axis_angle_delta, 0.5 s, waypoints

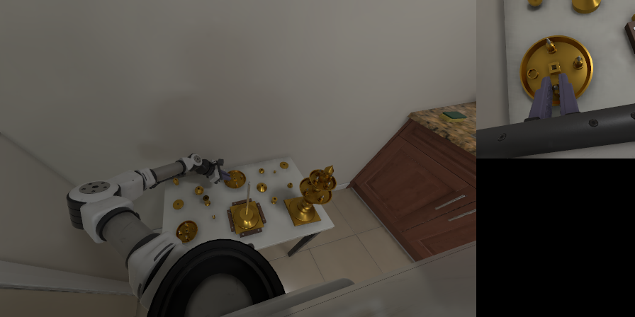R 737 -89 46, 1 -68 -74, -100 -1 -1, 11. Base. Head -14 48. Camera 246 -19 741, 65 -16 -74, -25 -97 0

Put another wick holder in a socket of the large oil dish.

position: 0.0 0.0 -1.3; gripper: 0.1
base: 0.0 0.0 0.0
